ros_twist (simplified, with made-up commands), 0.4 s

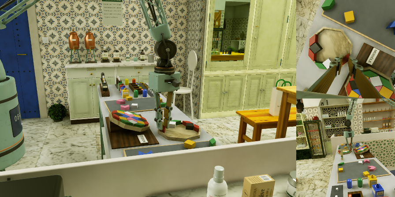R 763 -78 797, 0 0 -100, -96 -29 0, 23. Camera 449 -1046 1204, 23 93 -27, 97 -24 1

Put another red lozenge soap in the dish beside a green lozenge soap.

twist: {linear: {x: -0.003, y: -0.001, z: -0.011}, angular: {x: 0.00, y: 0.00, z: 0.00}}
gripper: {position: 0.033}
